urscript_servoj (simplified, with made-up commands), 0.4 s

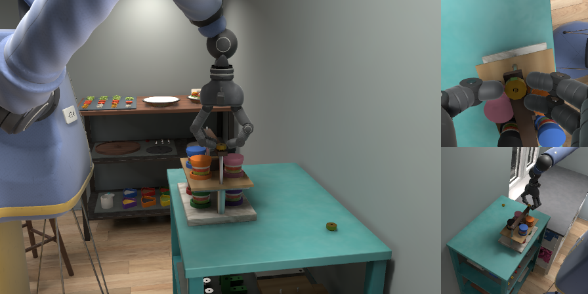R joints 137 37 -120 131 -68 28 10, 562 -169 211, 0 -1 -100, -98 19 0, 26, tips 0 -25 159, 15 23 160, -15 23 160. Torso joints 615. Base. Camera 454 -1282 530, 9 96 -27, 100 -9 0
servoj([2.3937, 0.6543, -2.0878, 2.2910, -1.1855, 0.4872, 0.1768])
rq_move(212)
set_thumb([0.000, -0.025, 0.159])
set_index([0.015, 0.023, 0.160])
set_middle([-0.015, 0.023, 0.160])
set_torso([0.615])
set_base([0.000, 0.000, 0.0000])

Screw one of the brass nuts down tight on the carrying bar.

servoj([2.4162, 0.6446, -2.1179, 2.2940, -1.1537, 0.4872, -0.5895])
rq_move(213)
set_index([0.015, 0.022, 0.160])
set_base([0.000, 0.000, -0.0002])
